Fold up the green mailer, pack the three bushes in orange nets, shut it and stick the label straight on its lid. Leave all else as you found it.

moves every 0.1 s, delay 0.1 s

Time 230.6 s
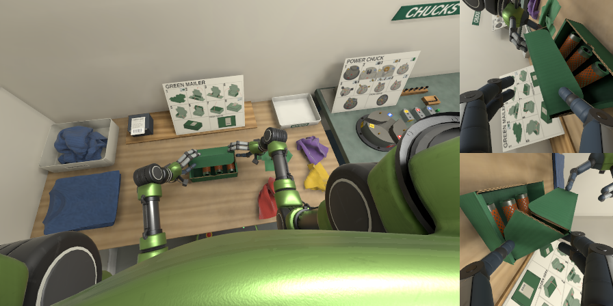C564 R505708351412547506453412503070t500456645i512543647m488543646e550653263 L459692334564540566472592471071t500545645i512457646m488457647e446651218

Lt500503500
R500501497 L500503499t500502500
R502509487500500498500 L500515490502500498500
R504519475500500496500 L501530481504500497500t500502500
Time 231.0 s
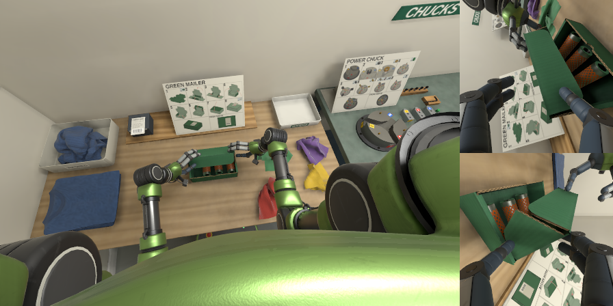C564 R505708351412547506453412503070t500456645i512543647m488543646e550653263 L459692334564540566472592471072t500546646i512457646m488457647e446651218

R505525470i500499500 L501538478505500496500t500501500
R504527472 L501538480505500496500
R503527477i500498500 L500536485504500497500
R503525483 L499531488503501498500
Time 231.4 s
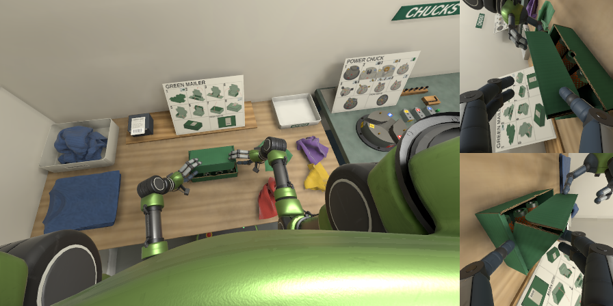C564 R506715343413550506451413503070t500456645i512544647m488543646e551653256 L460702328566535567476594475072t500546646i512457646m488457647e449650213

R502518489 L497517487502506498500t500500499
R501511494500500499500 L492502484502513499500t500499499
R502511494500500494500i500497500 L482492488501521500500
R504515492499500488500 L472489493501527500500t500498500
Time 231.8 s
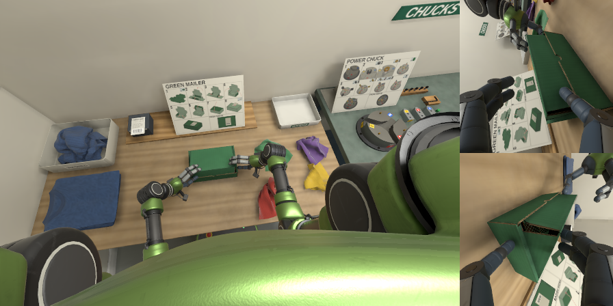C564 R507722339414550506450413504071t500456645i512545647m488543646e551653254 L458709323572531562476595479071t500546645i512457646m488457647e451650213

R505518491499500484500i500495500 L464489498500531500500
R505519492499500483500 L460489500500532500500
R503518494499500485500i500493500 L459489501500533500500
R502516496500500488500 L461489502500531500500
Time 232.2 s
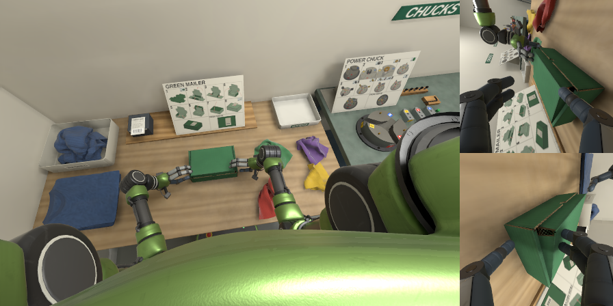C564 R509728337423563505437423505072t500456645i512546647m488543646e551653253 L448706321588531535471595489070t500544645i512457646m488457647e447653228

R502514497500500491500i500493500 L472491501500522500500
R502513498500499493500
R502509498 L495498498500505500500
hold
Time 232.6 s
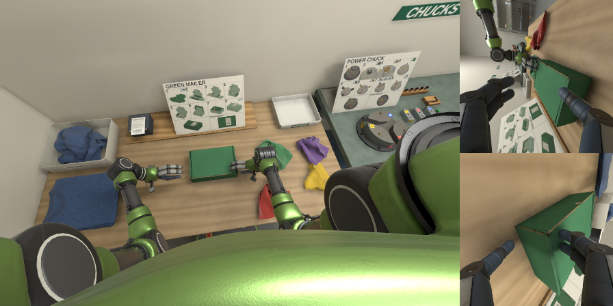C564 R510732336430571505429429505071t500456645i512543646m488545646e552653253 L440704321594531514469595496070t500544645i512457646m488457647e439653242

Ri500494500m500497501
Ri500492500
Rm500495501
Ri500491500m500494500 L500499500
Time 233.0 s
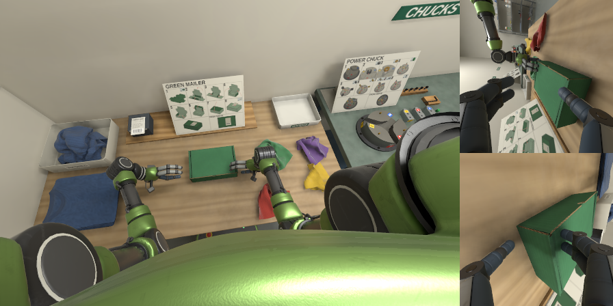C564 R510733336430571505429430505073t500456645i512545646m488547646e552653254 L439704321594531513469595496070t500544645i512457646m488457647e438653244

Rm500493500
Ri500490500m500492500
hold
Rt500504500i500495500m500497500 L498500501500498500500t500495500i500505500m500504500
R499500499500500499500t500512500i500499500m500499500 L485503511500490500500t500488500i500512500m500512500
R499495499500500500500t500512500 L470507522500479500500t500488500i500512500m500512500
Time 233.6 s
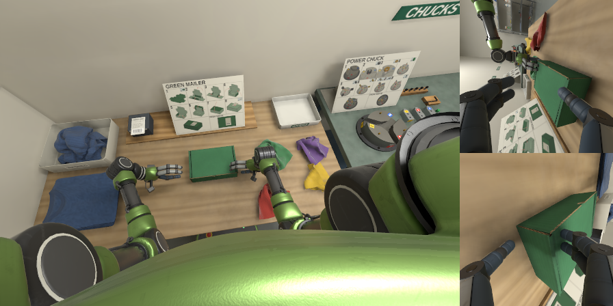C564 R510733336430571505429430505071t500458645i512545646m488546646e552653254 L439704322594531514469595496066t500542645i512459646m488459647e438653244

R503485500t500512500i500499500m500499500 L458510530500472500500t500488500i500512500m500512500
R507474501t500500499i500497501m500497501 L453512533500468500500t500488500i500512500m500512500
R512466502t500504499i500492500m500491500 L452512533500467500500t500497500i500502500m500503500
R513465504500503501500t500504499i500490500m500490500 L452512534500466500500t500489497i500508498m500509498
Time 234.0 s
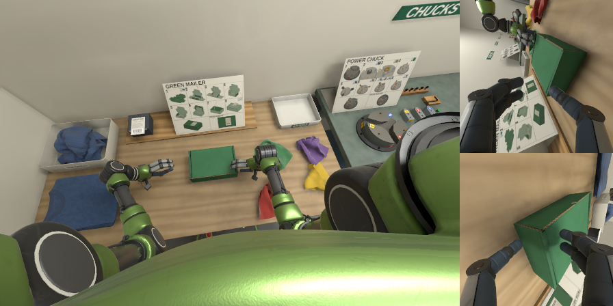C564 R511728336430571505429430505059t500468645i512544647m488545647e552653252 L426707332586531541472595487037t500527645i512473646m488473647e436653245

R506470519498518504500t500504501i500494500m500494500 L452511535500466501500t500497500i500504500m500504500
R496476537495535507500t500503501i500489500m500490500 L453512535500466501500t500491498i500507499m500507498
R492481549492548510500t500501500i500498500m500498500 L453512536500466501500t500501502i500500502m500501501
R493484553490554511500t500512497i500490499m500490499 L453512536500465500500t500496500i500502500m500503500
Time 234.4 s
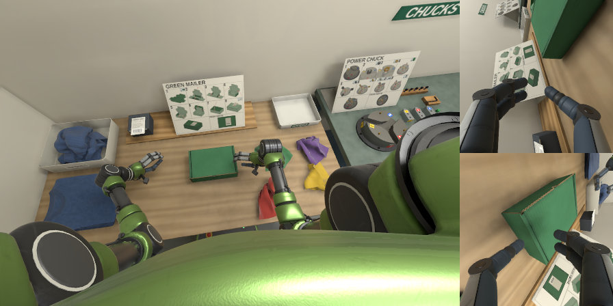C564 R512718344429568519436427522045t500472645i512534647m488535647e552653252 L409711344564531570479595477024t500520644i512479646m488479646e433652248

R498486550488556511500t500501500i500497500m500497500 L453511536500465500500t500503501i500499501m500499501
R502488547486556511500t500498501i500495500m500495500 L454512536500466500500
R506490541484556511500i500497501m500496501 L454511536500466501500
R508492535482556511500t500504499i500495499m500495499 L454511537500466501500
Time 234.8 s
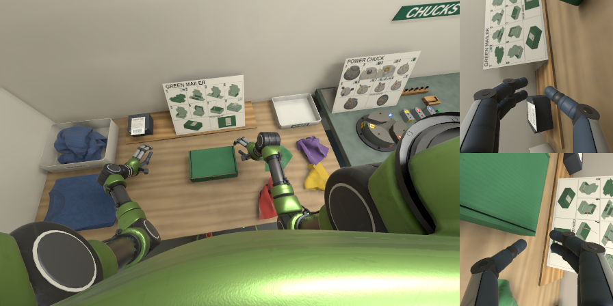C564 R512714361444565551472427563038t500475645i512529646m488530646e551653258 L393715357533531589489595471026t500522645i512478647m488479646e431652250

R510494528480555511500t500499500i500498500m500498500 L454511537500466501500
R511497522478554510500m500499500 L456511536500467500500
R510498514476553510500 L464509530500472500500
R508499507474553509500 L473506523500479500500
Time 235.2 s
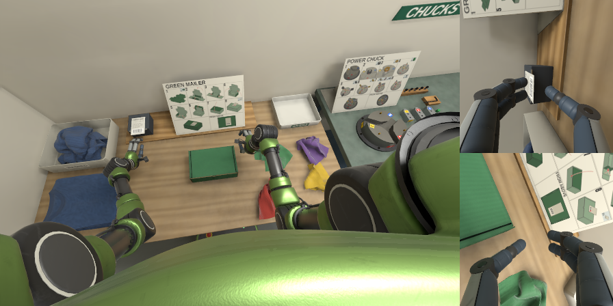C564 R515712371472573562525443578035t500474645i512526646m488527646e550653264 L377719369498531595500595469027t500523645i512478647m488479646e427650258

R505498500473552509500 L484503513
R502498493471551509500 L493501506500494500500
R498496487469549509500 L498499501
R494495482467548508500
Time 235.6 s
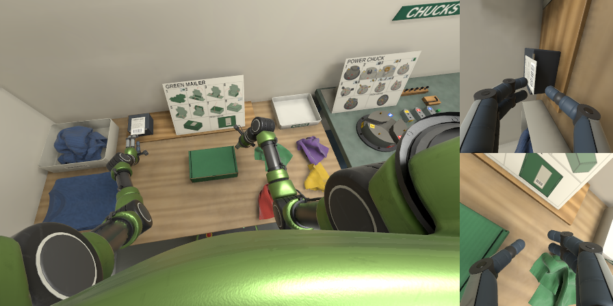C565 R517712371494587549568467566036t500473645i512526646m488526647e549653270 L372720374485531594505595470027t500523645i512478647m488479646e424648263

R489491478465547508500
R486489476465544507500
R488490481474532505500
hold
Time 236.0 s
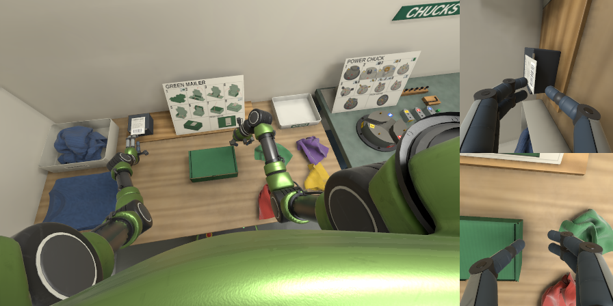C564 R514710364502600509597495524036t500473645i512526646m488526647e547652277 L371720374484531594505595470027t500523645i512478647m488479646e424648263

R497497494494507501500
hold
hold
hold
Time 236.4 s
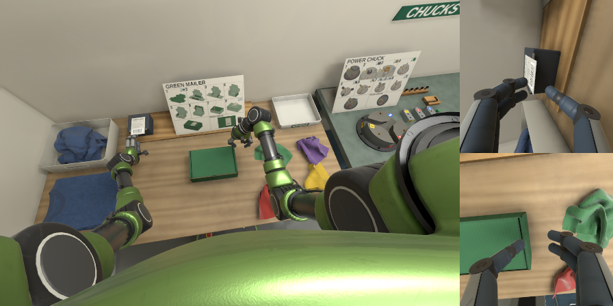C564 R512709361502600501599498514036t500473645i512526646m488526647e547652279 L371720374485531594505595469027t500523645i512478647m488479646e424648263

L500503515t500496500i500505500m500504500
L498506529
L497505536t500496500i500505500m500505500
L497503532t500496500i500505500m500505500
